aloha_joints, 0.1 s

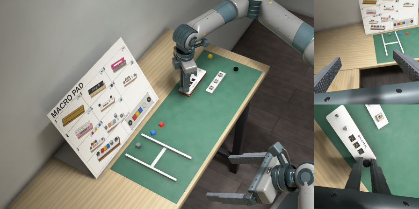R joints 89 66 -86 104 -89 93 -155, 564 -436 41, 0 1 -100, -22 97 1, 19. L joints 89 50 -45 139 -102 88 48, 534 153 320, 69 -43 -58, -57 -82 -7, 128. Torso joints 566. Base. Camera 721 806 1423, -2 -64 -76, -100 8 -4
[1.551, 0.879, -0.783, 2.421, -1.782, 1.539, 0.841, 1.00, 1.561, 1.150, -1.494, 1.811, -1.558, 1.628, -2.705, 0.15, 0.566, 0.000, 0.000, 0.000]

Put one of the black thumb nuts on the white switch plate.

[1.551, 0.879, -0.783, 2.420, -1.782, 1.539, 0.841, 1.00, 1.551, 1.155, -1.495, 1.818, -1.563, 1.618, -2.701, 0.11, 0.566, 0.000, 0.000, 0.000]
